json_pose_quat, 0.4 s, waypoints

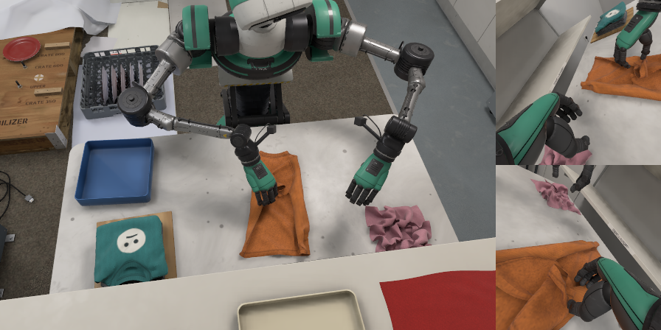R 541 -28 33, 1 0 -100, 85 52 1, 36, tips 15 21 124, 21 72 125, 4 72 125, -13 73 122, -27 75 109. L 609 229 128, 0 0 -100, -72 69 0, 40, tips 15 -19 124, 21 -74 125, 4 -74 126, -12 -75 122, -28 -77 109. Base. Camera 1097 -156 1093, -53 7 -85, 10 99 2
{"right": {"position": [0.541, -0.028, 0.033], "rotation": [0.005, 0.489, 0.872, 0.002], "gripper": 0.036, "thumb": [0.015, 0.021, 0.124], "index": [0.021, 0.072, 0.125], "middle": [0.004, 0.072, 0.125], "ring": [-0.013, 0.073, 0.122], "little": [-0.027, 0.075, 0.109]}, "left": {"position": [0.609, 0.229, 0.128], "rotation": [0.001, -0.393, 0.920, 0.000], "gripper": 0.040, "thumb": [0.015, -0.019, 0.124], "index": [0.021, -0.074, 0.125], "middle": [0.004, -0.074, 0.126], "ring": [-0.012, -0.075, 0.122], "little": [-0.028, -0.077, 0.109]}, "base": [0.000, 0.000, 0.000]}

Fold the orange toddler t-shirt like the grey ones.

{"right": {"gripper": 0.029, "thumb": [0.016, 0.029, 0.123], "index": [0.021, 0.068, 0.125], "middle": [0.004, 0.070, 0.124], "ring": [-0.013, 0.067, 0.122], "little": [-0.027, 0.069, 0.109]}, "left": {"position": [0.608, 0.230, 0.128], "index": [0.021, -0.075, 0.125], "middle": [0.004, -0.075, 0.125], "little": [-0.028, -0.076, 0.109]}}
